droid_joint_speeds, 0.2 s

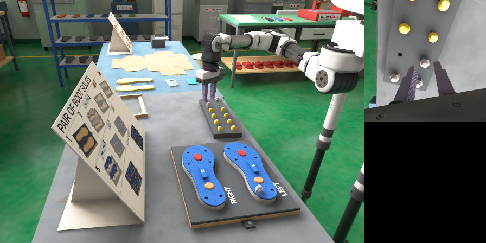R joints 76 96 -82 115 -81 95 -89, 657 -139 61, 0 -1 -100, 78 62 0, 30. Torso joints 575. Base. Camera 743 902 510, 2 -88 -48, -100 -3 2

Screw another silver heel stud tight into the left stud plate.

[0.00, -0.01, 0.00, -0.02, 0.01, 0.00, -0.01, 0.73, 0.000, 0.000, 0.000, 0.00]
